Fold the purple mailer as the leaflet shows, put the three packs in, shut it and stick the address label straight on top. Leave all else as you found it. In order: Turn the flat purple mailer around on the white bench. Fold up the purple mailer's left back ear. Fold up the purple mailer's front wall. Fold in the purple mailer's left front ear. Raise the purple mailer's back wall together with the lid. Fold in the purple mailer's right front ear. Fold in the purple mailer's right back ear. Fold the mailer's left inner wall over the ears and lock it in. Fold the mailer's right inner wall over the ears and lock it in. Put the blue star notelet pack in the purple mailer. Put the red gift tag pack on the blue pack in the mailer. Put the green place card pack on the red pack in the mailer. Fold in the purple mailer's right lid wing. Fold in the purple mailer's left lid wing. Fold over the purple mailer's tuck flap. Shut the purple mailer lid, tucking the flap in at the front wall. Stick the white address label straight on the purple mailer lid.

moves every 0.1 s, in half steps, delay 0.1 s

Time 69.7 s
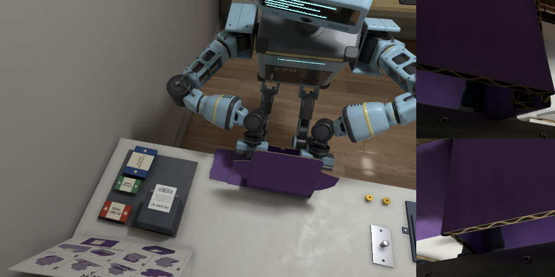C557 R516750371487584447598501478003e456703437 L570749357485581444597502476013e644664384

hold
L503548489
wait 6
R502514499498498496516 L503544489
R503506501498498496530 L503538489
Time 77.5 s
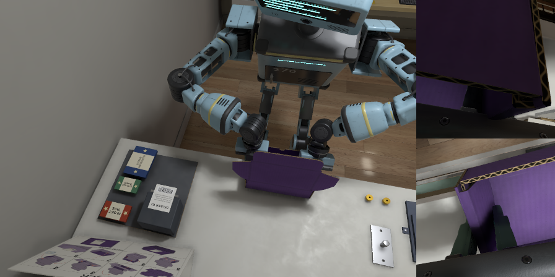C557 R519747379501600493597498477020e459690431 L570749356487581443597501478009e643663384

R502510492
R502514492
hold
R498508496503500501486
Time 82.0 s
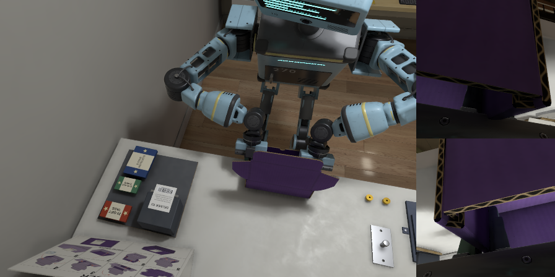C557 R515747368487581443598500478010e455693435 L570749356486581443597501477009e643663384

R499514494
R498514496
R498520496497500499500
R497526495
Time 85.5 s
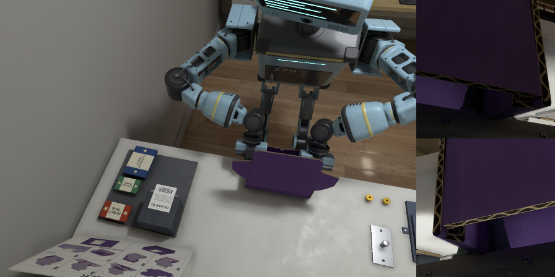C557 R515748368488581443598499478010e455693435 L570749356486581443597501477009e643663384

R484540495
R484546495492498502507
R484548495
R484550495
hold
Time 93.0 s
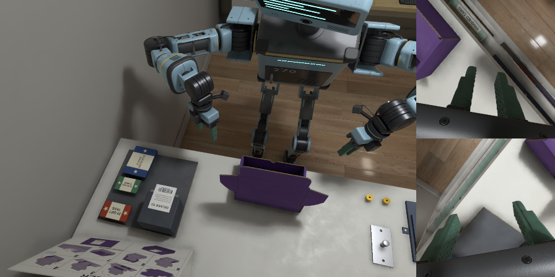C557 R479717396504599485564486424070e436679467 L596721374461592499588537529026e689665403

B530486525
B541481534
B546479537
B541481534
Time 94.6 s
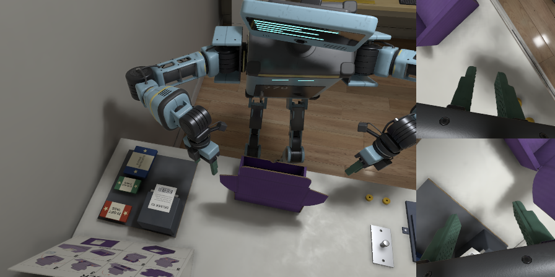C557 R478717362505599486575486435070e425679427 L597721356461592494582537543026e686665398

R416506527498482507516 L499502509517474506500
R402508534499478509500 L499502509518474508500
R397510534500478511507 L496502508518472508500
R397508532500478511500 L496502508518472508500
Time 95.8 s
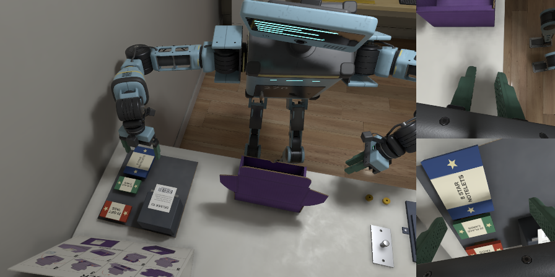C557 R418725382496598483596499472110e416686466 L596722361448585503537520591026e690668401

R471536509
R488518502
hold
hold
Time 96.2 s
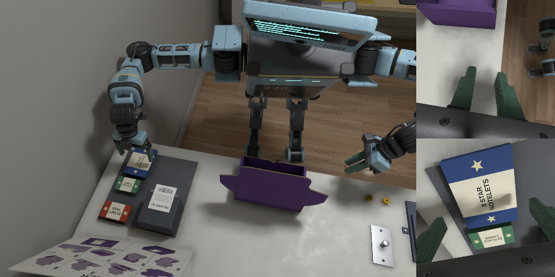C557 R411733384495598483596500473110e417687470 L596722361446584503533518593026e690669402

hold
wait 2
R503500501
hold
hold
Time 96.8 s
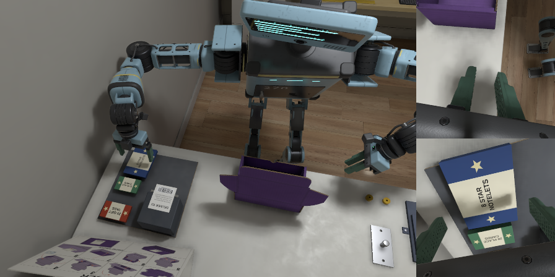C557 R411733384495598483596500473110e417687470 L596722361446584503533518593026e690669402

hold
R502514499
R503530501
R503544501
R503548501
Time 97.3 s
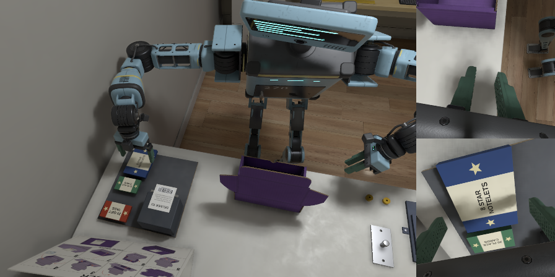C557 R412736384495598483596500473110e417687470 L596722361446584503533518593026e690669402

R504542500
R503534501
R500518500
R500506500
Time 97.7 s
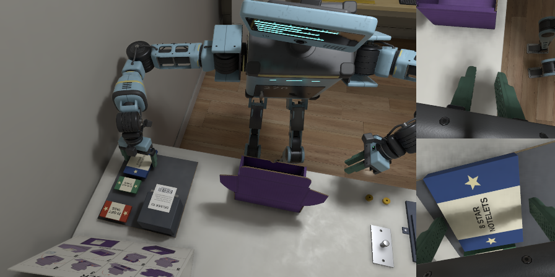C557 R412745384495598484596501473110e417687470 L596722361446584503533518593026e690669402

hold
R500500500500500500496
hold
R500500500500500500496
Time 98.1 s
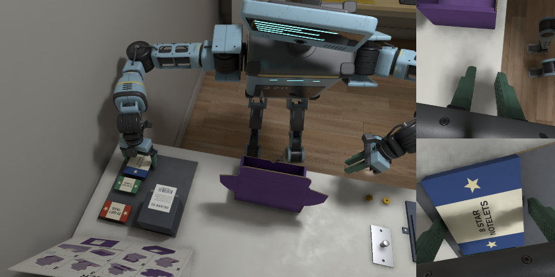C557 R412746384495598483596500473106e417687470 L596722361446584503533518593026e690669402

hold
R500500500500500500496
hold
R500500500500500500496
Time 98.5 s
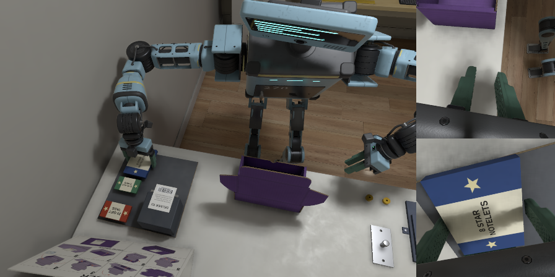C557 R412746384495598483596500473099e417687470 L596722361446584503533518593026e690669402

hold
R500500500500500500496
hold
R500500500500500500496
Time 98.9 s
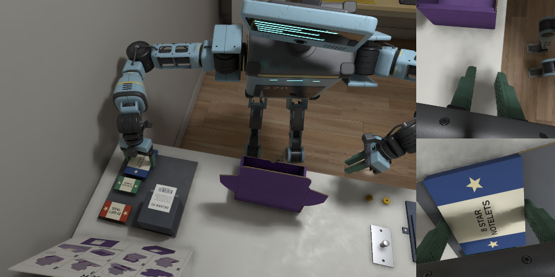C557 R412746384495598483596500473092e417687470 L596722361446584503533518593026e690669402

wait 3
R500484500
R502464499
R502438499
R504418500
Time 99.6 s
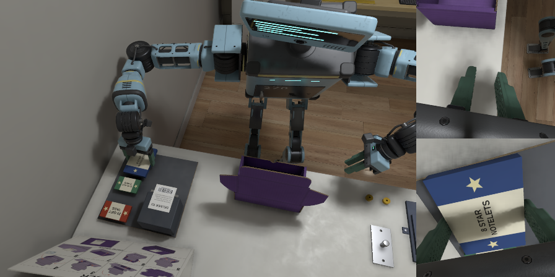C557 R412742384495598483596500473092e417687471 L596722361446584503533518593026e690669402

R522412496
R545418494
R576448491
R600480489
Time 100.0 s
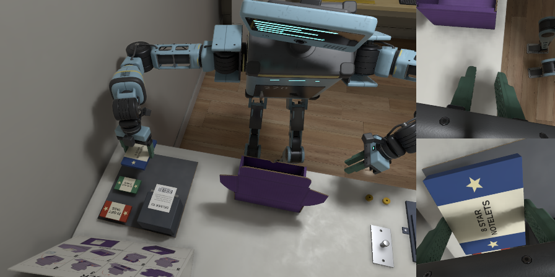C557 R417725384495598483596500473092e416686468 L596722361446584503533518593026e690669402

R612496486
R612498486499498498500
R612498486
R613498488e504496437
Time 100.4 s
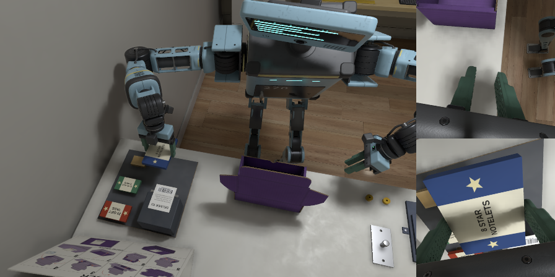C557 R439722381495598483596501473092e416686461 L596722361446584503533518593026e690669402

R613498488e509492426
R612496486501498497500e513492420
R612498486e519494414
R610498485
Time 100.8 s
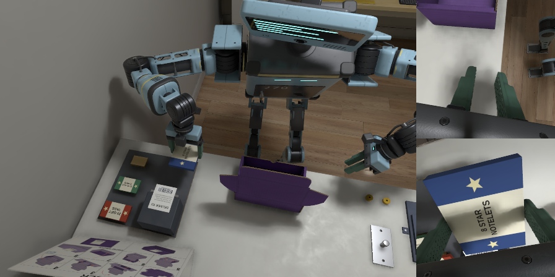C557 R464722378495598483597500474092e418685445 L596722361446584503533518593026e690669402

R610500481
R609502477499498498500
R609504471
R607506467e563490404
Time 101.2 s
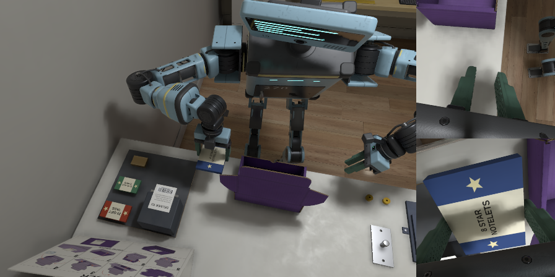C557 R487722374495598483597500475092e427684424 L596722361446584503533518593026e690669402

R606510465
R606510463
R604510464
R604512464
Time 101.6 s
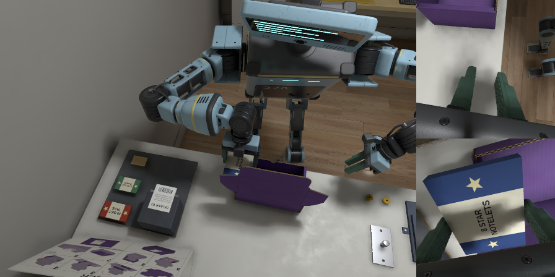C557 R510723366495598483597500475092e442683404 L596722361446584503533518593026e690669402

R594530467
R579550471
R548574480499498498500
R519586489
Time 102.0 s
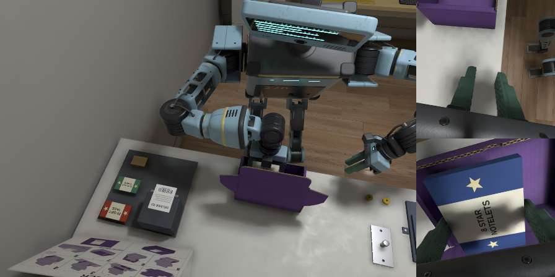C557 R530730359495598483597501475092e460686390 L596722361446584503533518593026e690669402

R502576495e501536502
R499554498e499522503
R500538500
R498530501
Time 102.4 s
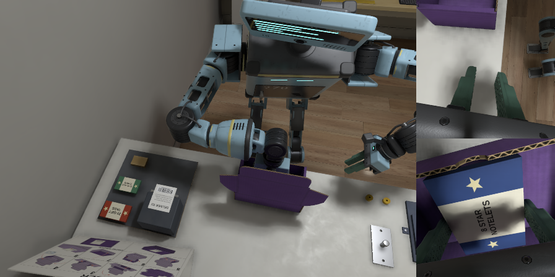C557 R533745357496598483597500476092e462693390 L596722361446584503533518593026e690668402

R498516501
hold
hold
hold
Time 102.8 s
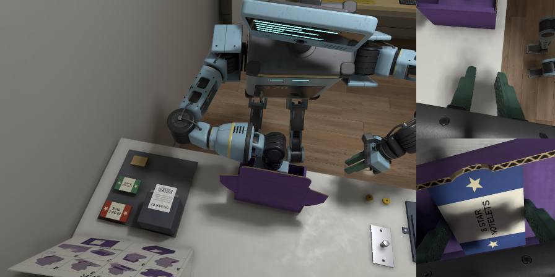C557 R533750357496598483597500476092e461696390 L596722361446584503533518593026e690668402

R500500500500500500516
hold
hold
hold
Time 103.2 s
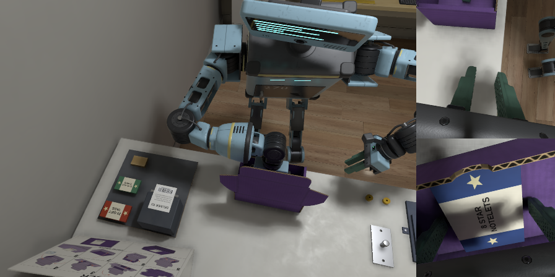C557 R533750357496598483597500476108e461696390 L596722361446584503533518593026e690668402

R500492500
R500478500
R499456503
R498430507
R487414511500504500497
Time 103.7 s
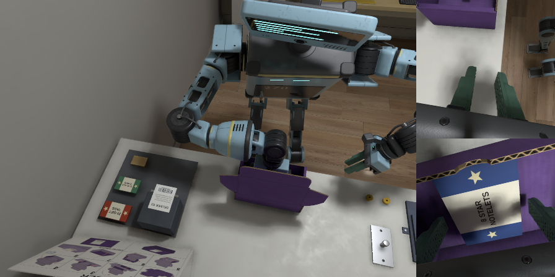C557 R532745357496598483597500476108e461693390 L596722361446584503533518593026e690668402

R471412519501508502500
R443428525501516502496
R416456531499526503500
R400480535499530503496
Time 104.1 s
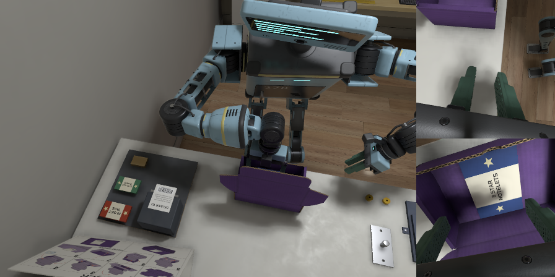C557 R526727361494598483595500470101e456684393 L596722361446584503533518593026e690668402

R394486537499532503500e420486566
R394486535500532504496
R395486533500532504500
R393488522500534504496
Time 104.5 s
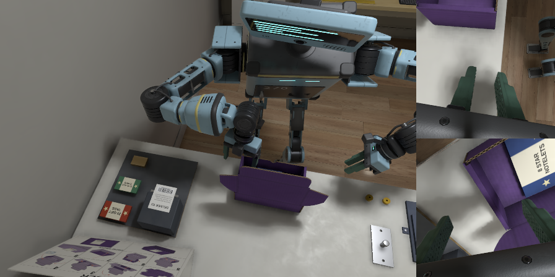C557 R504723369489598483586501449093e440682406 L596722361446584503533518593026e690669402

R393490505499536503500
R396494485499538503496
R401498468500538504500
R406500458498538505496
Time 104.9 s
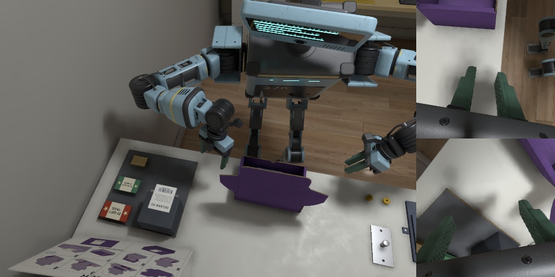C557 R481721371483598486569502428085e428683421 L596722361446584503533518593026e690669402

R408500453498536505500e490494519
R407500451498536505496e495492510
R407498451498538505500e499496503
R407500451497538503497e501504497
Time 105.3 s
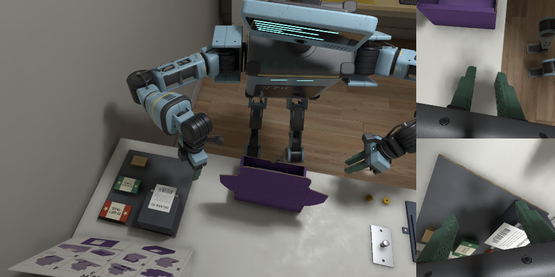C557 R461721362477597491546503411077e426682425 L596722361446584503533518593026e690668402

R407500451497538503500
R407500451498538505500
R409500450498536505500
R410500452498536505500
